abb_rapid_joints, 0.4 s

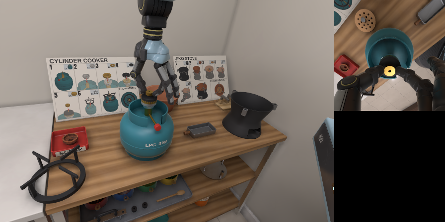R joints -40 42 -55 105 42 56 136, 701 -1 271, -1 0 -100, -98 -17 1, 24, tips 0 -24 175, 30 95 176, 0 23 178, -30 95 176. Torso joints 568. Camera 363 493 552, 39 -76 -52, -85 -52 11
MoveAbsJ [-39.5,42.3,-55.1,105.0,41.8,56.1,135.9], vmax, fine, tool0;
g_MoveTo 24.2;
Set_thumb [0.0,-24.2,175.4];
Set_index [30.3,95.0,176.2];
Set_middle [0.0,23.3,178.3];
Set_ring [-30.3,95.0,176.3];
Set_torso [568.0];

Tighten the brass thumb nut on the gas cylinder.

MoveAbsJ [-36.2,39.4,-49.8,105.3,37.9,53.4,117.2], vmax, fine, tool0;
g_MoveTo 35.0;
Set_thumb [0.0,-30.6,175.4];
Set_index [30.3,107.0,170.2];
Set_middle [0.0,29.6,178.1];
Set_ring [-30.3,107.0,170.3];
